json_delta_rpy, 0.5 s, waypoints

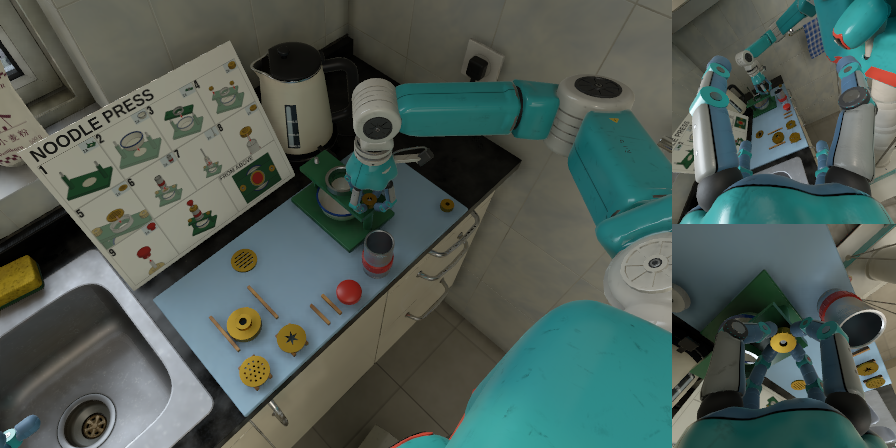R 438 -366 110, 0 0 -100, -2 100 0, 23, tips 0 -19 121, 18 0 122, 0 17 122, -19 0 122. L 364 188 342, -22 -97 -14, -93 16 34, 126, tips 0 73 123, 73 0 123, 0 -73 123, -73 0 123. Base. Camera 158 40 771, 37 -41 -83, -76 -65 -1

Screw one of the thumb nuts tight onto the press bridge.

{"right": {"position": {"x": -0.5, "y": 0.2, "z": 0.6}, "rotation": {"roll": 0.2, "pitch": 0.1, "yaw": 67.9}, "grip": 0.07, "thumb": {"thumb_x": 0.0, "thumb_y": 2.1, "thumb_z": -0.8}, "index": {"index_x": -1.3, "index_y": 0.0, "index_z": -0.7}, "middle": {"middle_x": 0.0, "middle_y": -4.6, "middle_z": -2.1}, "ring": {"ring_x": 3.9, "ring_y": 0.0, "ring_z": -2.0}}, "left": {"position": {"x": -0.2, "y": 0.1, "z": 0.1}}}
